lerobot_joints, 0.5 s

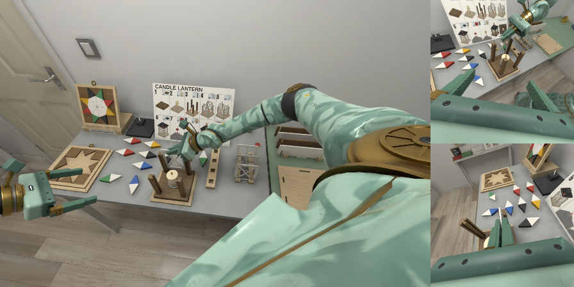R joints 65 45 -107 82 -97 -6 -6, 544 -178 986, 60 60 -53, 70 -71 -1, 2. L joints 43 32 -44 80 -106 77 -87, 505 99 1085, 7 -81 -58, -100 -8 -1, 110. Torso joints 510. Base. Head -38 49. Camera 84 -48 1545, 52 -40 -76, -61 -79 0
{"right_j1.pos": 65.2, "right_j2.pos": 45.0, "right_j3.pos": -107.2, "right_j4.pos": 81.9, "right_j5.pos": -97.2, "right_j6.pos": -6.0, "right_j7.pos": -5.8, "right_grip.pos": 2, "left_j1.pos": 43.1, "left_j2.pos": 32.3, "left_j3.pos": -44.3, "left_j4.pos": 80.2, "left_j5.pos": -105.6, "left_j6.pos": 77.4, "left_j7.pos": -86.5, "left_grip.pos": 100, "t1.pos": 509.9, "forward.pos": 0.0, "left.pos": 0.0, "turn_left.pos": 0.0, "pan.pos": -37.9, "tilt.pos": 49.0}

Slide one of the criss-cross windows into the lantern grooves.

{"right_j1.pos": 65.5, "right_j2.pos": 40.6, "right_j3.pos": -114.0, "right_j4.pos": 75.1, "right_j5.pos": -101.7, "right_j6.pos": -13.1, "right_j7.pos": 5.5, "right_grip.pos": 0, "left_j1.pos": 43.2, "left_j2.pos": 32.3, "left_j3.pos": -44.3, "left_j4.pos": 80.1, "left_j5.pos": -105.5, "left_j6.pos": 77.5, "left_j7.pos": -86.6, "left_grip.pos": 100, "t1.pos": 510.0, "forward.pos": 0.0, "left.pos": 0.0, "turn_left.pos": 0.0, "pan.pos": -37.7, "tilt.pos": 49.0}
